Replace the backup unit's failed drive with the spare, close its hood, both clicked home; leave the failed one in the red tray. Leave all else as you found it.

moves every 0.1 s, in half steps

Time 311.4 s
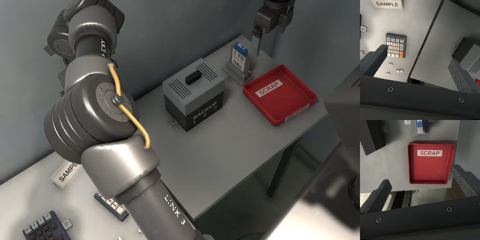C556 R551684437500600500569500573110e611600434 L440674382500600500569500572110e463602322

L500500500500500500460
L505500503500504500460
L513504507502510501460
L528508518506522500460
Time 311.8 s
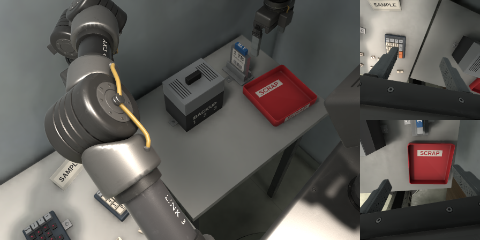C556 R551684437500600500569500573110e611601434 L442674383500600501572500569070e463602322

L544512530509536498500
L558516540511548499500
L566518547513556499500
L570518548515558500500
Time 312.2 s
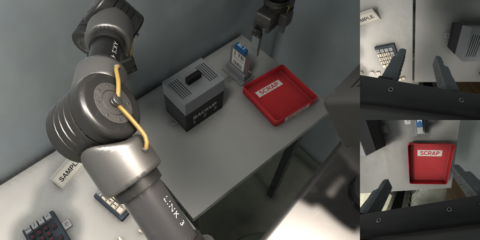C556 R551684437500600500569500573110e611601434 L454678391502600508591495541050e463602322

L572518548515560500500
L572518548515558498500
L572518548515560498500e516506517
L570518548515558498500e520506520
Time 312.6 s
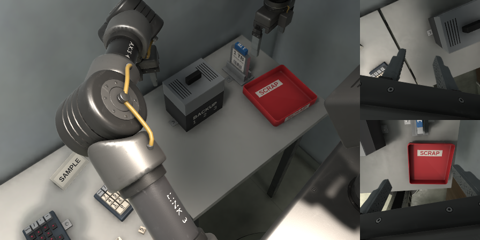C556 R551684437500600500569500573110e611601434 L468681401508598516600492500050e465604325

L572518548515558500500
L575518547515558500500
L573518546515560500500
L571518546515558498500
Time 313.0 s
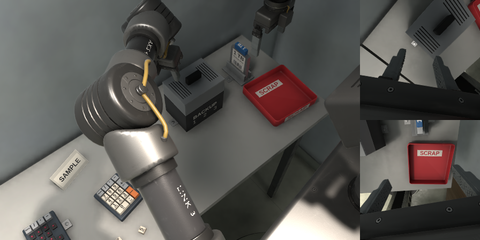C556 R551684437500600500569500573110e611601434 L482685411515597521591494460050e470606330

L573520546515558498500
L569518543513556499500
L566516540513554499500
L553512533511542499500
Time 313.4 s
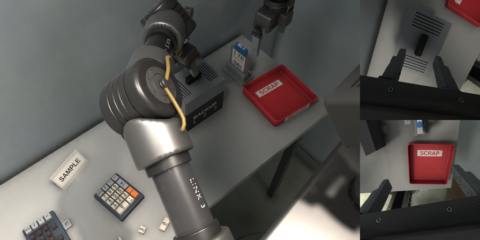C556 R551684437500600500569500573110e611601434 L496689420525595521569498428050e477611337

L536510522509528498500
L518504511504516499500
hold
L502500501
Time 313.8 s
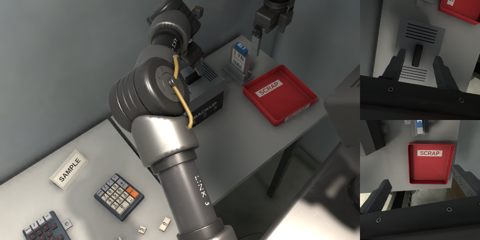C556 R551684437500600500569500573110e611601434 L499690422527594521562500421050e480614339

hold
hold
L500512500
L500526500500500500482
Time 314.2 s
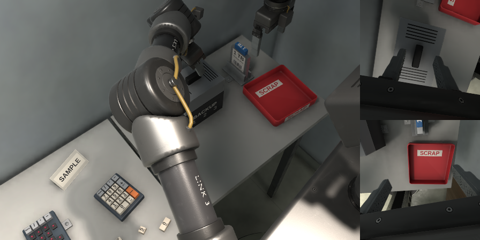C556 R551684437500600500569500573110e611601434 L499691422527594521562500422050e480614340

L499546502500502500500
L499558502
L499554502e496526509
L500538500
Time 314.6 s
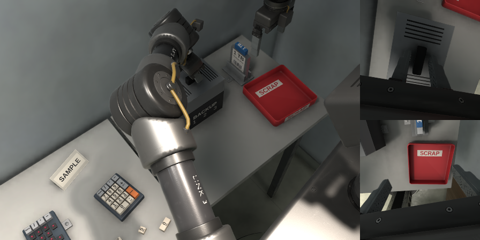C556 R551684437500600500569500573110e611601434 L499701422527594521561500421032e479620342

L501518498
L501506498
hold
L500500500500500500468
hold
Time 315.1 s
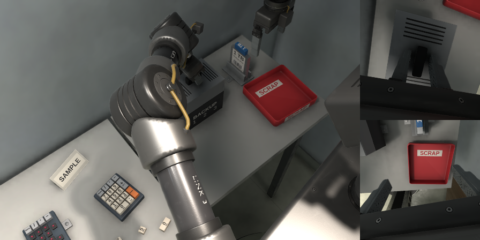C556 R551684437500600500569500573110e611600434 L499703422527594521561500421032e479621342

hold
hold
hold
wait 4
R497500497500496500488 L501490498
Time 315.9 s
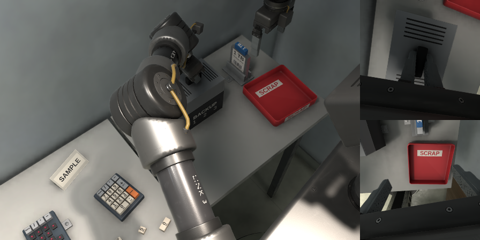C556 R551684437500600500569500573110e611600434 L499703422527594521561500421015e479621342

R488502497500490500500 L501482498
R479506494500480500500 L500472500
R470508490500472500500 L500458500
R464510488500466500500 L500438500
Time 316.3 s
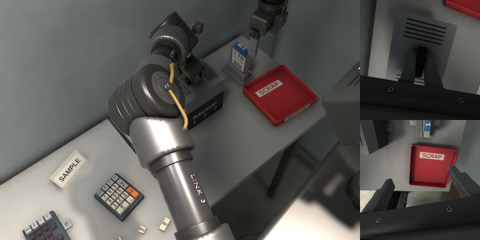C556 R546686437501600500560500580098e607600434 L499701423528594521561500421015e479620341

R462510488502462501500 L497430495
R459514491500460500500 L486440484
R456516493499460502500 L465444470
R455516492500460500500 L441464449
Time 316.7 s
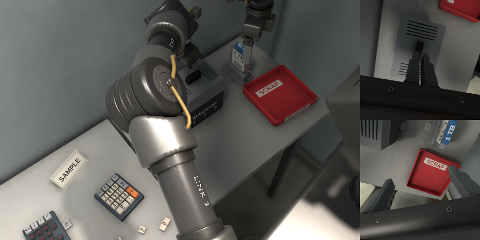C556 R539689435500600500536500593098e598601434 L497688420527594521561500421000e478611337

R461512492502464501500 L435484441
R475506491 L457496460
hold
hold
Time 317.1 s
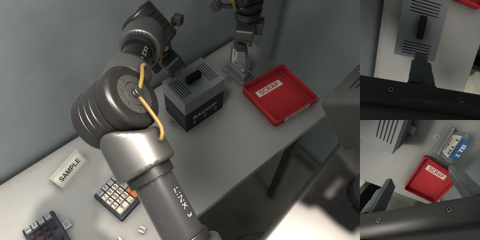C556 R533690433500600501520499598098e592601433 L487686412527594521561500421000e469608330

hold
R500500500500500500500 L507506506500500500540
L510512509500500500540
L523524521500500500540
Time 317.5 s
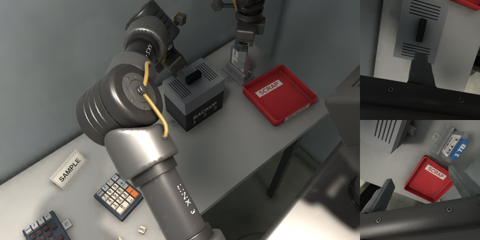C556 R533690433500600501520499598098e592601433 L489687413527594521561500421005e470609332

L537534533500500500537
L544542538
L540544536
L530544527500500500490
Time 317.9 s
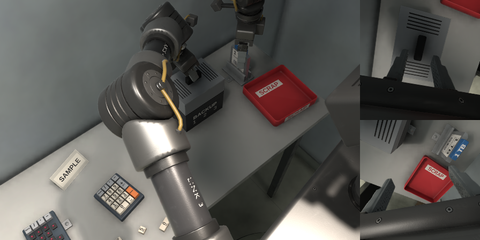C556 R533690434500600501520499598098e592601433 L497695420527594520561499421042e477616339

L520542518
L512536509
L507528506
L503516503
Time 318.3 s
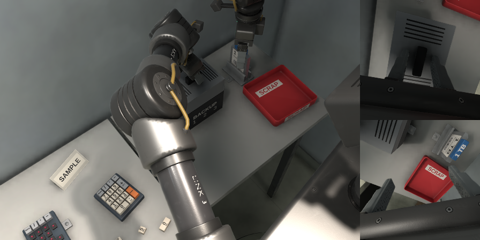C556 R533690433500600501520499598098e592601433 L499702423527594520561499421032e479622342

hold
hold
L501498498500500500468
hold
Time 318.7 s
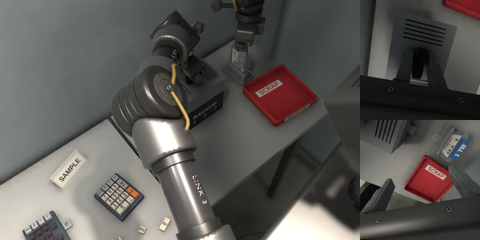C556 R533690433500600501520499598098e592601433 L500703423527594521561500421017e479622343

hold
hold
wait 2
L500492500
L500482500
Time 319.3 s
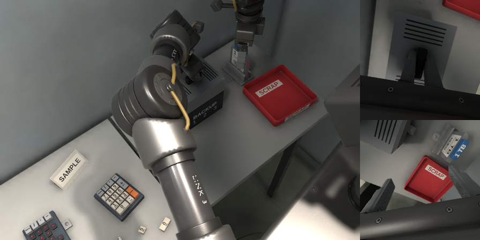C556 R533690433500600501520499598098e592601433 L500702423527594520561499421015e479622342

L500474500
L501470498
L500456500
L499444498
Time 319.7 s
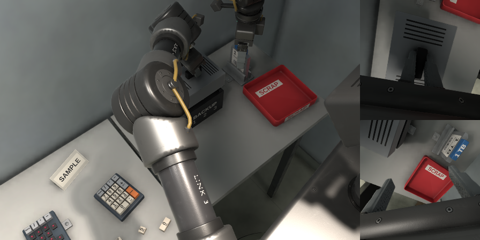C556 R533690433500600501520499598098e592601433 L500695423527594521561500421015e480619342

R496500499500496500500 L485440486
R490502497500490500500 L465446468
R479506494500480500500 L440464447e445452450
R467510491500472500500 L423484432500500500500
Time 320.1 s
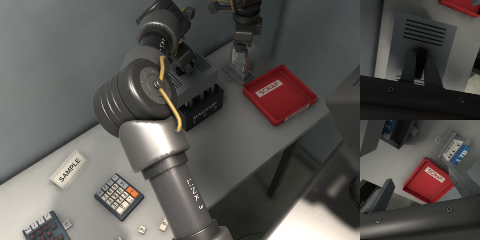C556 R531691433500600500511500599098e590601433 L492686416527594521561500421015e475610335

R461512492500464500500 L417496424
R458514493500462500500 L417498424
R458514493500460500500e460520502 L417498424
R459514491499460502500 L418498427
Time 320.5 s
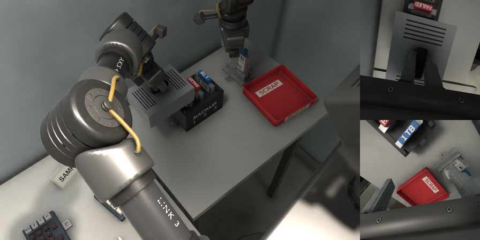C556 R522694431500600500485500599098e582603433 L475686400527594521561500421015e460605322

R459514491500460500500 L418498427
R458514493500460500500 L418498427e451484433
R456514493500460500500 L423500430e459484437
R459512491499462502500 L432498438e463494445
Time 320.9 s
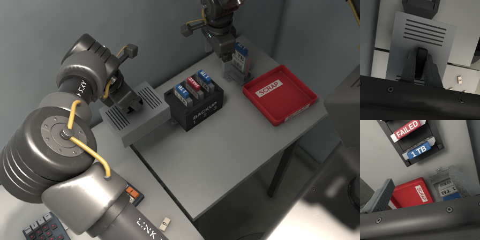C556 R514697430500600500458500591098e574605431 L460686386527594521561500421015e450602308

R463512492499464502500 L452498456e469504461
R468512496500468500500 L470500471e479506476
R474508497500474500500 L487500488e490504489
R484506498500484500500e486510498
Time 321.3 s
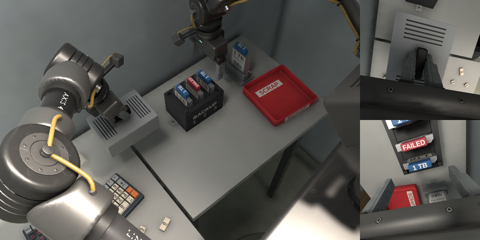C556 R508699429500600499440501580098e567606428 L454686381527594521561500421015e445603302

R492502498e495510503 L500498500
hold
hold
R500500500502500501500
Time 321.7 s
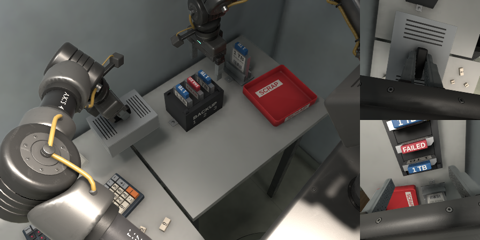C556 R507699429500600500439500579098e566607429 L454686381527594521561500421015e445603302

hold
hold
R495504495
R487512488
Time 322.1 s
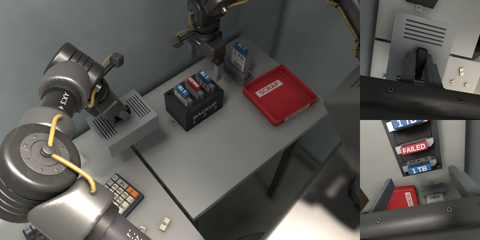C556 R506700428500600500439500579098e566608429 L454686381527594521561500421015e445603302

R473528478
R462540471500500500494
R462552471
R471554478
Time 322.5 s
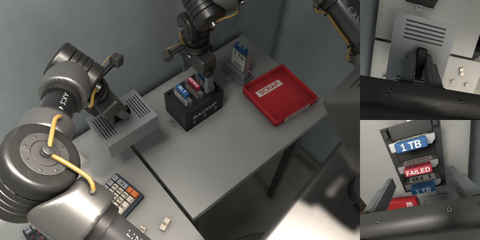C556 R500708423500600500439500579092e558613427 L454686381527594521561500421015e445603302

R487546488
R495532497
R500516500
hold
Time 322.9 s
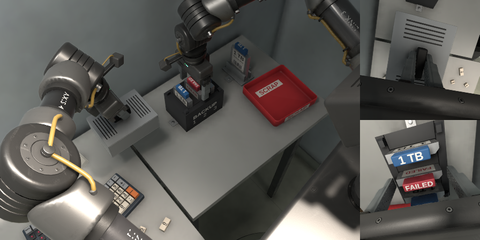C556 R498714422500600500439500579092e555618427 L454686381527594521561500421015e445603302

hold
R501500498500500500460
R502500499500500500460
R502500501500500500460
R500500500500500500460
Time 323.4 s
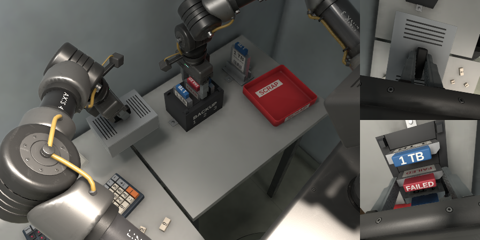C556 R499714422500600500439500579075e555618428 L454686381527594521561500421015e445603302

R500500500499500502490
R500500500500500500490
R500500500500500500490
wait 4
R500490500
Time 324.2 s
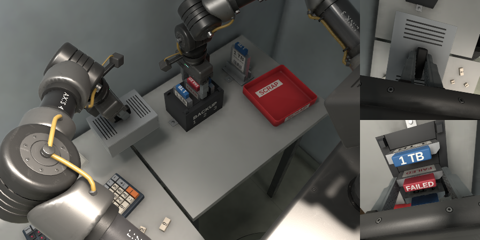C556 R499714422500600500439500579075e555618428 L454686381527594521561500421015e445603302

R500480500
R500468500
R500452500e509466490
R502434501e512456487
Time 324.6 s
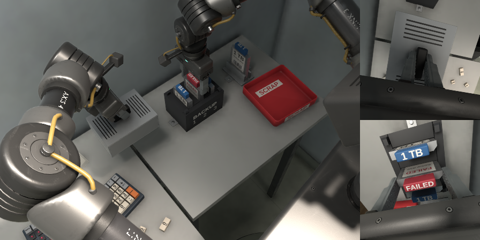C556 R499708422500600500439500579076e556615427 L454686381527594521561500421015e445603302

R502430501e514454485
R500420500e517452482 L500500500
R500412500e516448477
R501408498e515448473
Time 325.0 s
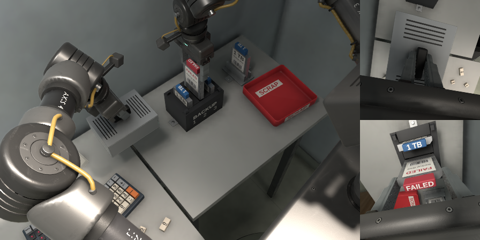C556 R499692422500600500439500579075e559605423 L454686381527594520561500421015e445603302

R504408499e517448474
R530424504503500497500e528452481
R561442510504502491500e544456491
R593474514507504487500e556468507
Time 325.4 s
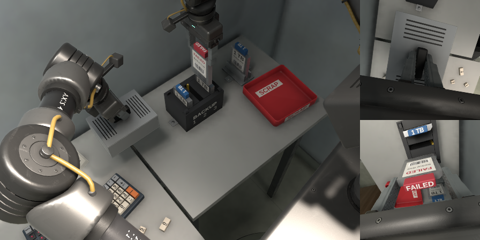C556 R506678423503600502440500580075e565596420 L454686381527594521561500421015e445603302

R613500518510504484500e562480516
R619526519510504484500e560494524
R613542518510504484500
R609550517510504484500
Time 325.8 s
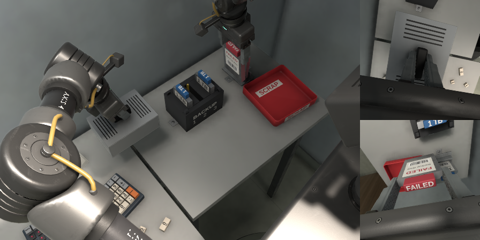C556 R529684427514599510442500581075e577594424 L454686381527594521561500421015e445603302

R607554516510504484500
R607556516508504484500
R609556517508504484500e536524526
R607554516510504484500e533524523
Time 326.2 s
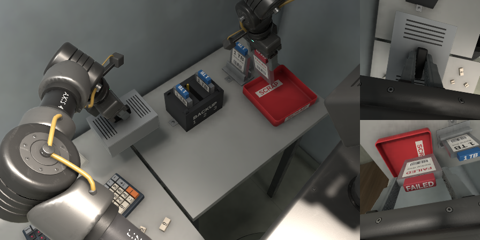C556 R551695431524596516444500583075e585599430 L454686381527594521561500421015e445603302

R606554516510504484500e531528525
R600552514510504486500e529532524
R591546514507502487500e527530522
R568534510507502489500
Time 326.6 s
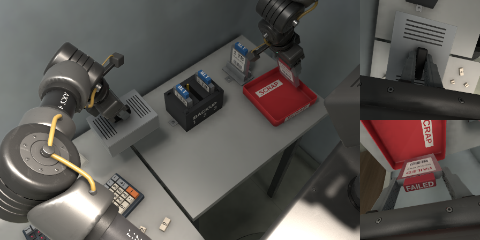C556 R570706434533592521446500584075e592605435 L454686381527594521561500421015e445603302

R545520504504502493500
R520508501
hold
hold
hold
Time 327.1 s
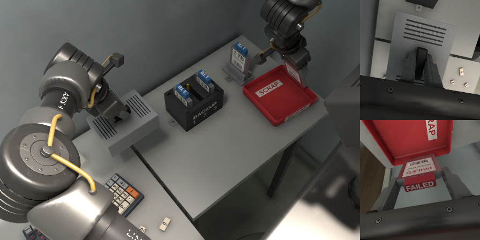C556 R574708435535591522447500585075e593607437 L454686381527594521561500421015e445603302

R501512498501500498506
R499526498
R498542499
R496548499
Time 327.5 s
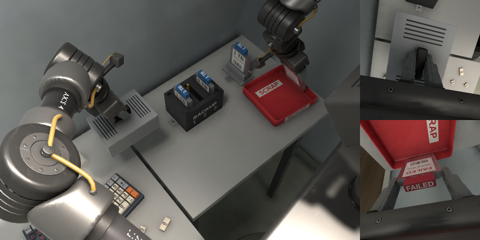C556 R573712435536591522447500585076e590610438 L454686381527594521561500421015e445603302

R493542496
R488530491499500502500
R477522486498500506500
R470528482493500511500
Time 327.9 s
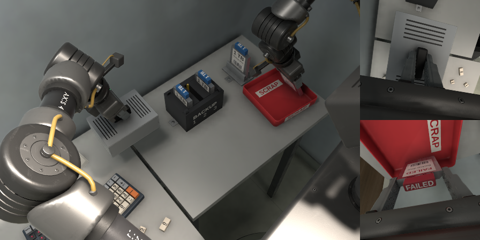C556 R571719433535591523447500585076e585615440 L454686381527594521561500421015e445603302

R470532482490500516500
R471534484488500522500
R475534485486498521500
R478536488486500521500
